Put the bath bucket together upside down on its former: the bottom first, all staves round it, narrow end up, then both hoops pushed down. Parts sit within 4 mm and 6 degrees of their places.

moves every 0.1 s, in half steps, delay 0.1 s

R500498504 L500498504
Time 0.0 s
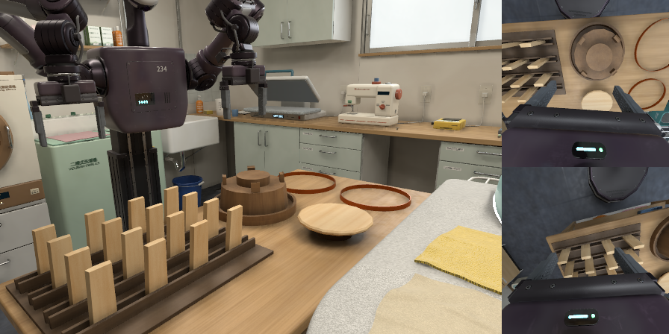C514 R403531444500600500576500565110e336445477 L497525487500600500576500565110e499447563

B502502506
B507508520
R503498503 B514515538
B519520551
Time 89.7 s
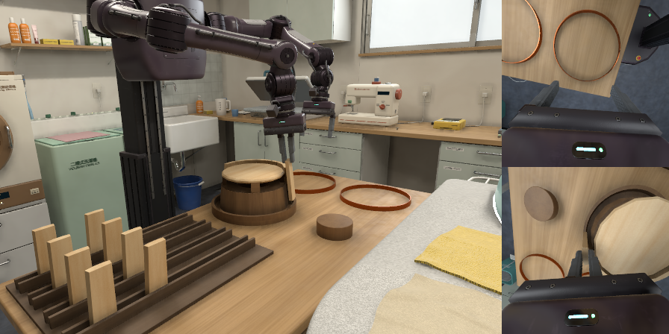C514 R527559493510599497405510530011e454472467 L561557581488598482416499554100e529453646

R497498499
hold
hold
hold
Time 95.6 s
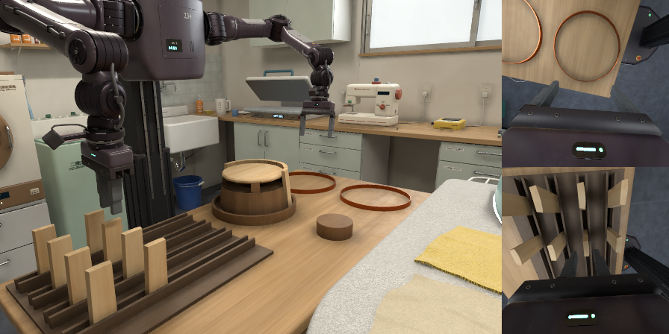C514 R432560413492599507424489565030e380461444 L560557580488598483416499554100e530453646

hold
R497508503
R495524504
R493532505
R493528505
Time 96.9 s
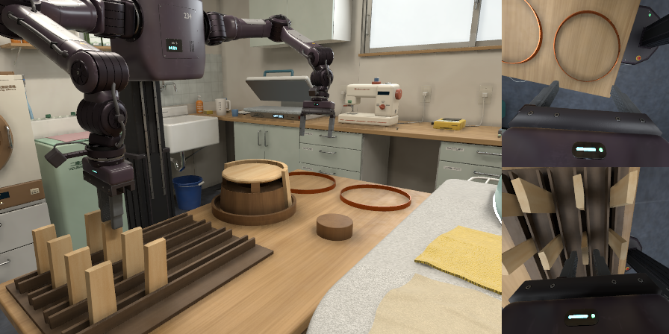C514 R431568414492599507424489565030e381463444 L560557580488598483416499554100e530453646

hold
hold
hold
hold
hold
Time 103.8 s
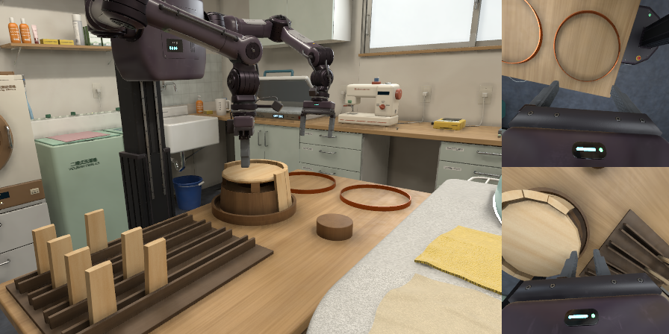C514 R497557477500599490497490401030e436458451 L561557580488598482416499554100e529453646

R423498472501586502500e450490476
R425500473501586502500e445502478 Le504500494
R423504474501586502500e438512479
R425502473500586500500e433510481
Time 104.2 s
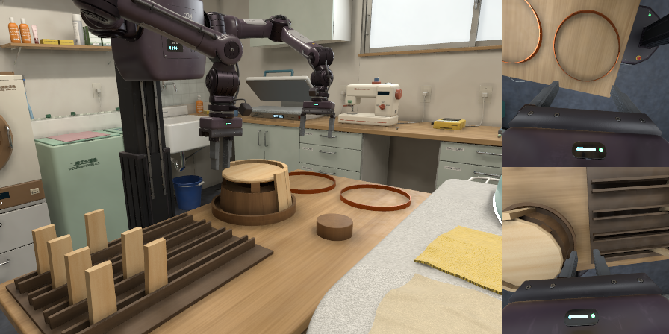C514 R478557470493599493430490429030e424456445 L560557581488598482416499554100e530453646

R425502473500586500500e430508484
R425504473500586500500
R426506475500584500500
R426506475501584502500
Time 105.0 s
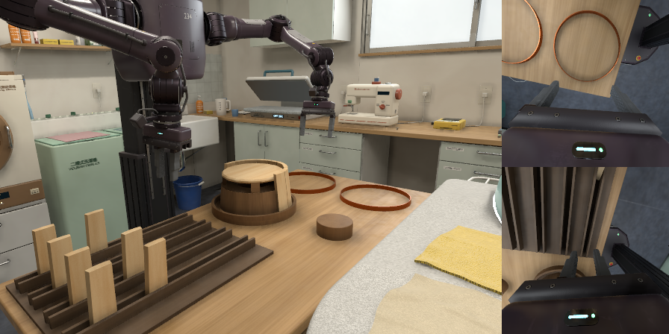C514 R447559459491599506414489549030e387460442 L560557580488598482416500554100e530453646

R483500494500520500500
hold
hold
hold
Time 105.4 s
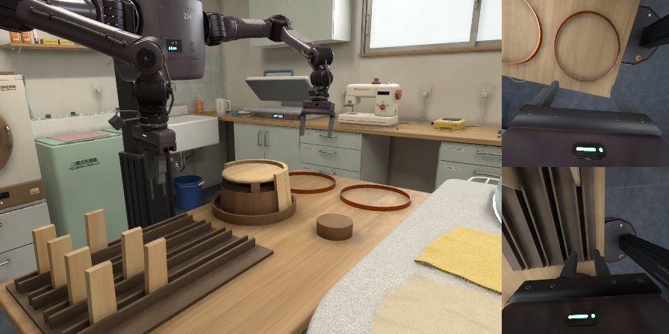C514 R442559457492599508425489565030e381460444 L560557580488598483416499554100e530453645

hold
B499493500
B499480501
B498466501
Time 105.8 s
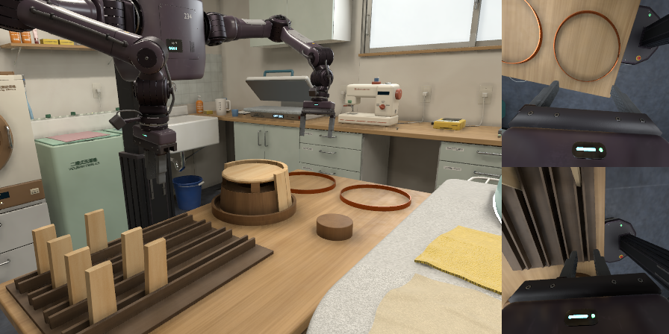C514 R442559457492599507425489565030e380460443 L560557580488598482416499554100e529453645

B497456501
B496449501
B496447501
B496451502
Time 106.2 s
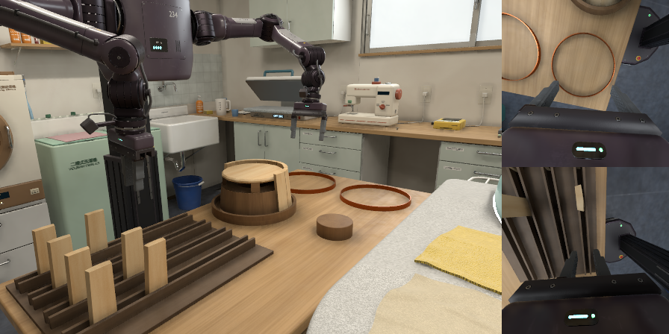C514 R433559444492599507424489564030e369460429 L550557568488598482416499554100e517453631

B497458502
B498468501
B499480500
hold
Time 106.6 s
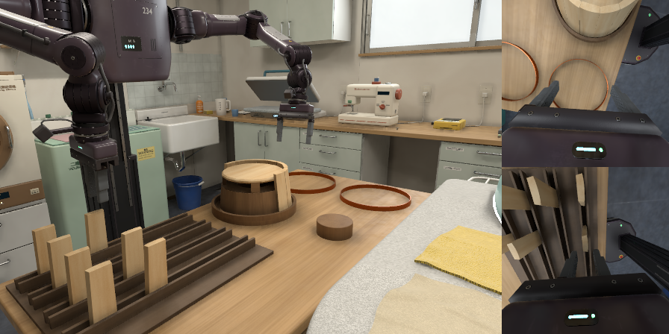C514 R418559427492599508424489564030e358460413 L536557551489598483415500553100e505453616

hold
hold
hold
R495502498500502500500
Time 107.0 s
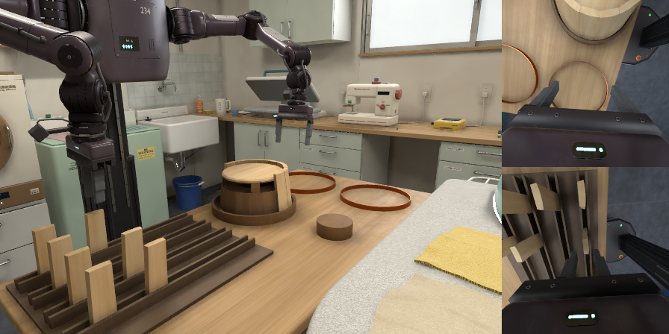C514 R418559426492599507424489564030e357460412 L535558551488598482415499553100e504453615

hold
hold
R498498501
hold
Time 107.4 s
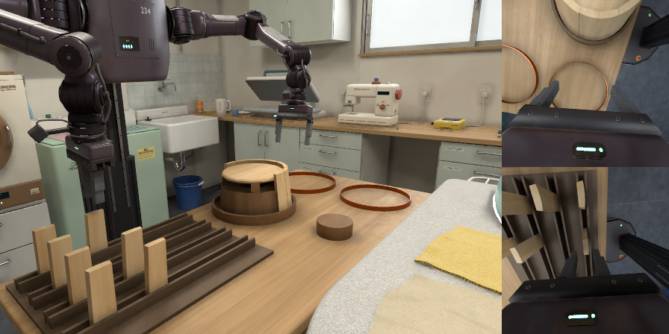C514 R418559426492599507425489565030e357460412 L535557550488598482416500554100e504453615

hold
R494518502
R493536503
R493538503
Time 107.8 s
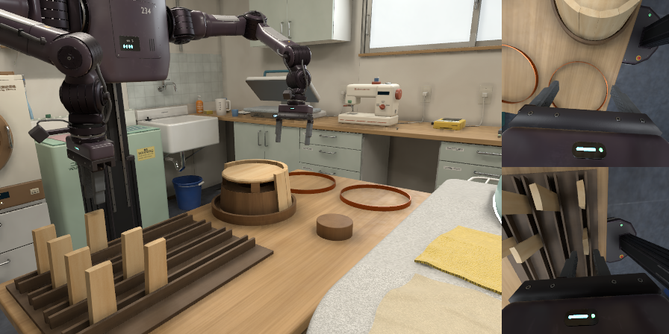C514 R418561426492599507424489565030e357460412 L535557550488598482416500553100e504453615

R493528503
R494516502
R498506501
hold
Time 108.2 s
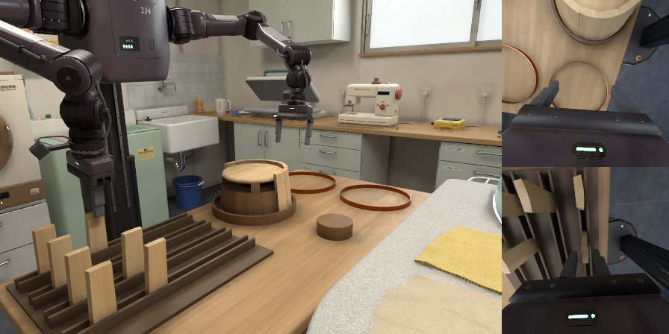C514 R417567426492599507424489565030e358462412 L535557550488598482415499553100e504453615

hold
R499500503498500501470
hold
hold
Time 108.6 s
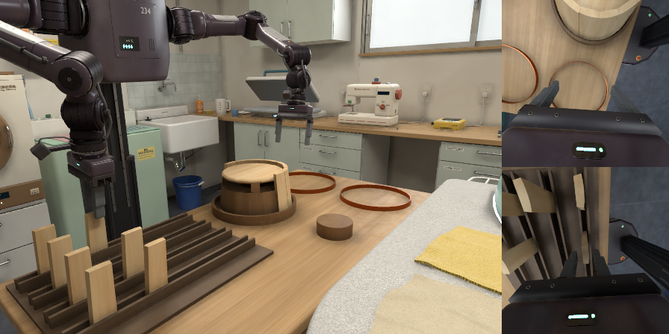C514 R417568426492599507425489565030e359462412 L535557550488598482415500553100e504453615

hold
hold
hold
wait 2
R498468501
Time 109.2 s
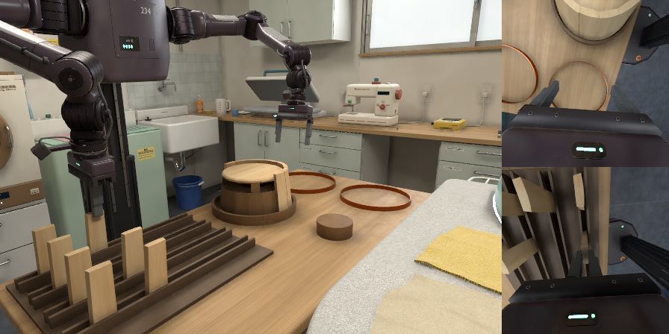C514 R417568426492599507425489565011e359462412 L535557550488598482416499553100e504453615

R501440502500496500500
R520440514500480500500
R547454527500460500500
R573476540500440500500e599486485
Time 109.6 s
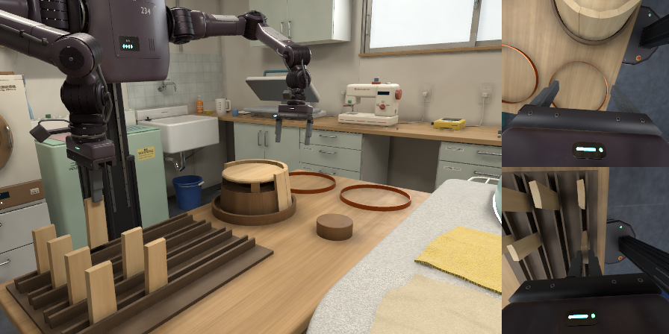C514 R419558427492599506420490559011e358460412 L535557550488598482416500553100e504453615

R591496548500426500500e629480491
R597502553500420500500e640480502
R595502553500420500500e635480517
R590502551499422498500e625480529
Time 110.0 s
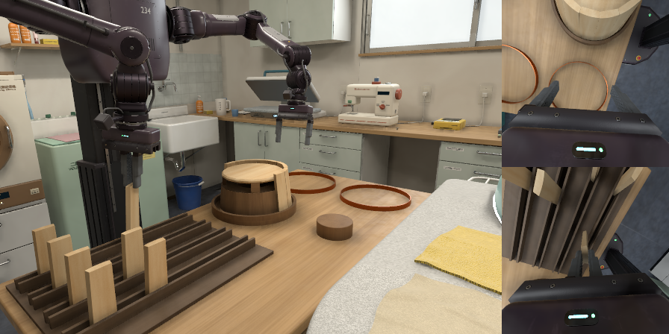C514 R438556437489599501401489510011e384456410 L535557550488598483416499553100e504453615

R590502551499422498500
R592502550500420500500
R597504553502420499500
R597504551501420497500
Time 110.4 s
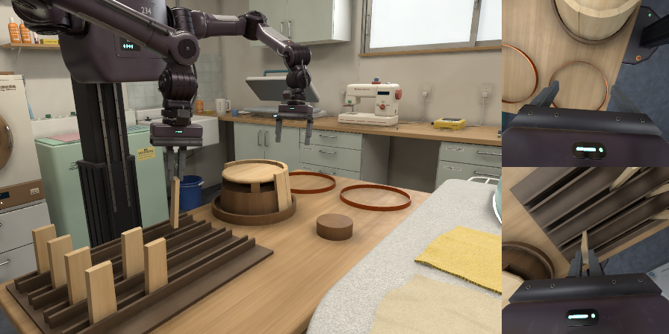C514 R456557447490599495410489458011e410454419 L535557550488598482415500553100e504453615

R595504551501420497500 L497498499
R595502551499422498500e580490574
R595502551499422498500e576494580
R595500551500420500500e565506580 Le505496492
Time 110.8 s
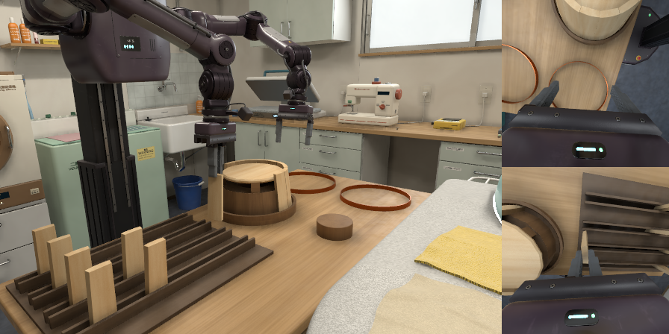C514 R481558460495599491457489410011e429452434 L535557550488598482416500554100e504453615

R593502552502420499500
R585506549501426497500
R581500544499432498500
R562500534499446498500e528524568
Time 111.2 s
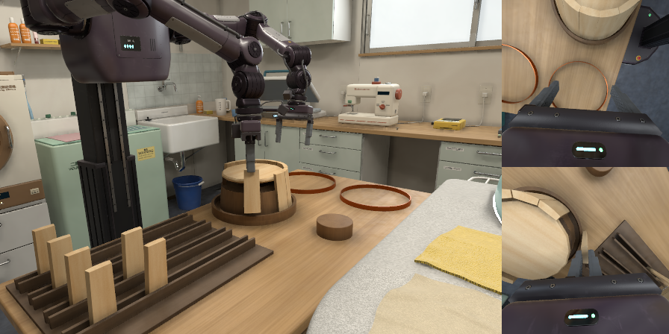C514 R502559472501599490515490402011e442453451 L535557550488598482416500553100e504453615

R544500526501460497500e520530546
R521500511502478499500e511520530
R503498501500494500500e502510516
hold
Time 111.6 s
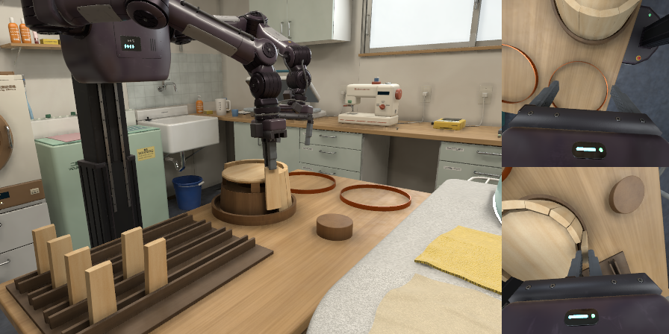C514 R514559478504600491545490411011e446457462 L535557550488598482416500553100e504453615

hold
hold
hold
R495500498
hold
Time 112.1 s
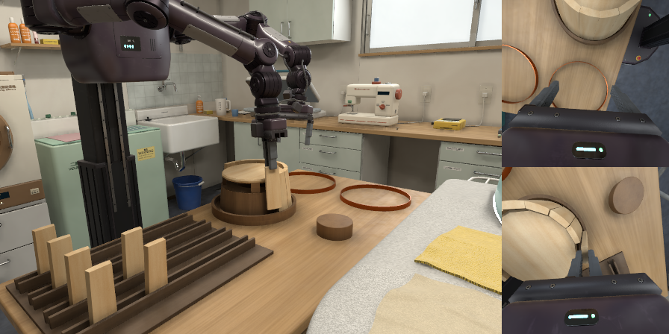C514 R514559478504599491545490411011e446457462 L535557550488598482416499553100e504453615

R493498498
hold
hold
hold
R489504504
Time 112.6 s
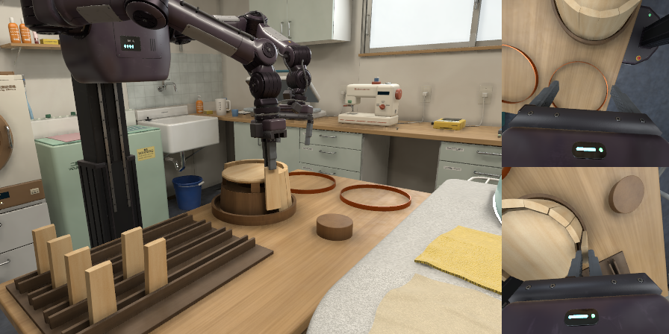C514 R513559478504599491545490411011e446457462 L535557550488598482416499553100e504453615

R485510510499500498500
R488516509
R493522505
R497520503
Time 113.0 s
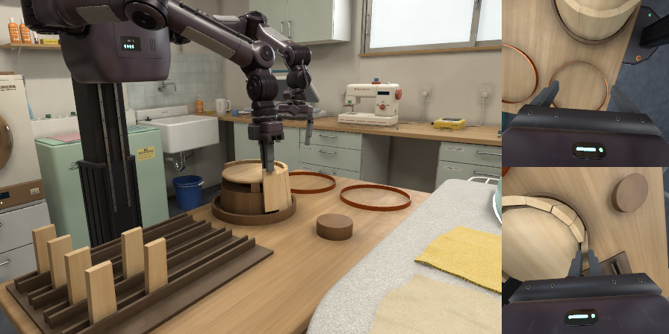C514 R512562479505599490545489411011e446458461 L535557550488598482416499553100e504453615

R499514503
R498508501
R496506500500500500510
R496500500500500500508
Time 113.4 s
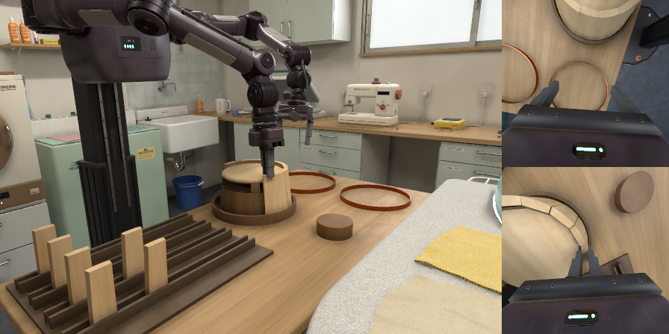C514 R512565480505599490545489411011e446461463 L535557550488598482415499553100e504453615

hold
hold
hold
hold
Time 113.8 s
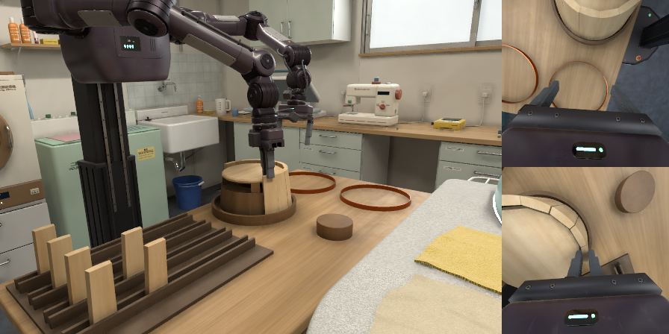C514 R512566480505599491545489411019e446461463 L535557550488598482416500553100e504453615

hold
hold
R491472499500502500500
R484450491500510500511
R462458461502540499500
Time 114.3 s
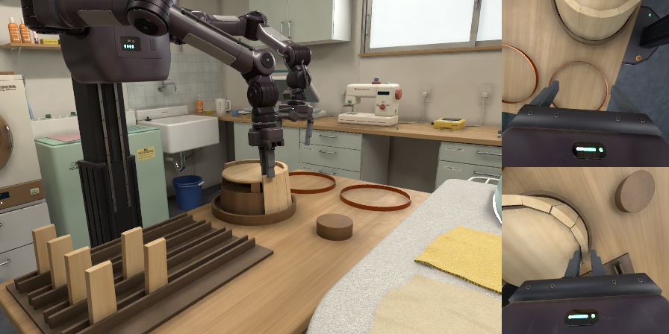C514 R512564480505599490544489411019e446460462 L535557550488598482416499553100e504453615

R437478430502568499500
R426488413500582500500
R424492414500584500500
R425494415500584500500e452500431
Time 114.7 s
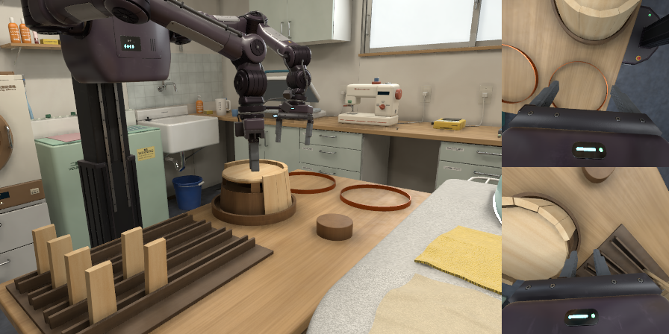C514 R500557467501599490501490401030e439456446 L535557550488598482416499553100e504453615

R425494417501584502500e451490440
R427494417501584502500e449488445
R426498415500584500500e446488448 Le503498492
R426500415500586500500e439494448
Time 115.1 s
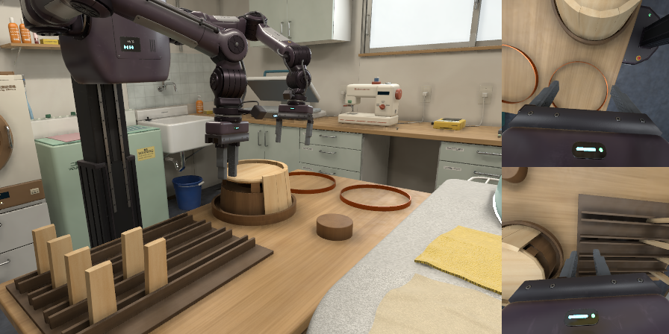C514 R485556448494599492441490420030e426455430 L535557550488598482415500553100e503453616

R425502415501586502500
R427504417501584502500
R427508417500584500500
R428508418500584500500
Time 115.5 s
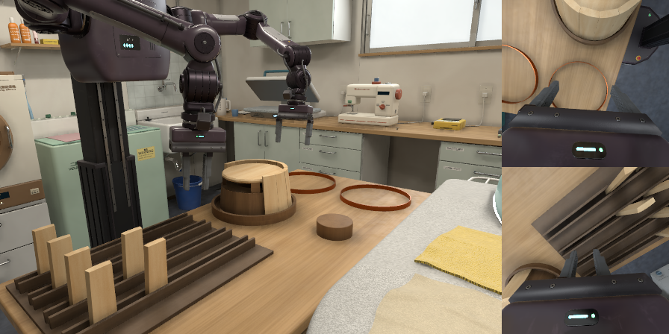C514 R469557429490599497404490473030e410455419 L535557550488598482416499554100e504452615

R428508418500582500500
R430508420500582500500
R436508422500578500500
R449506440500560500500
